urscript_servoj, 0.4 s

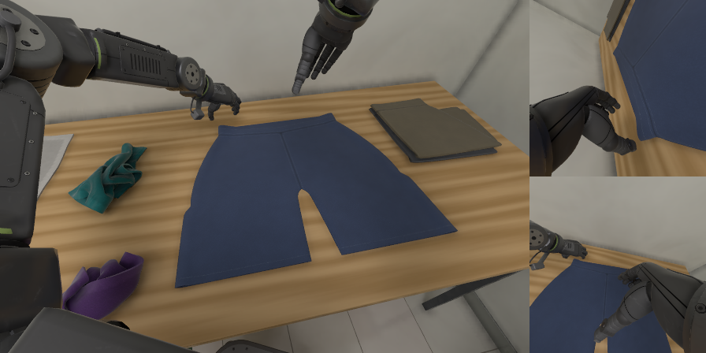R joints 132 13 -115 86 -66 58 -106, 530 56 1104, -20 29 -94, 98 2 -20, 81, tips 13 -10 103, 18 89 104, 3 90 105, -11 90 102, -24 88 86. L joints -65 146 30 73 143 -16 -53, 679 280 887, 28 25 -93, -65 76 0, 58, tips 13 -4 105, 18 -75 106, 3 -75 105, -10 -75 102, -24 -76 91. Torso joints 652. Base. Head 14 50. Camera 129 20 1318, 62 15 -77, 24 -97 0
servoj([2.3014, 0.2290, -2.0048, 1.5060, -1.1564, 1.0054, -1.8574]) # right
rq_move(0) # right
set_thumb([0.013, -0.010, 0.103]) # right
set_index([0.018, 0.089, 0.104]) # right
set_middle([0.003, 0.090, 0.105]) # right
set_ring([-0.011, 0.090, 0.102]) # right
set_little([-0.024, 0.088, 0.086]) # right
servoj([-1.1419, 2.5532, 0.5321, 1.2744, 2.5038, -0.2775, -0.9273]) # left
rq_move(71) # left
set_thumb([0.013, -0.004, 0.105]) # left
set_index([0.018, -0.075, 0.106]) # left
set_middle([0.003, -0.075, 0.105]) # left
set_ring([-0.010, -0.075, 0.102]) # left
set_little([-0.024, -0.076, 0.091]) # left
set_torso([0.652])
set_base([0.000, 0.000, 0.0000])
set_head([0.2430, 0.8724])

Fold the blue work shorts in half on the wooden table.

servoj([2.0758, 0.1551, -1.8931, 1.6046, -0.5869, 0.5444, -1.3980]) # right
servoj([-1.1391, 2.5528, 0.5313, 1.2758, 2.5038, -0.2788, -0.9266]) # left
rq_move(70) # left
set_middle([0.003, -0.074, 0.105]) # left
set_torso([0.651])
set_base([0.000, 0.000, -0.0001])
set_head([0.2406, 0.8719])
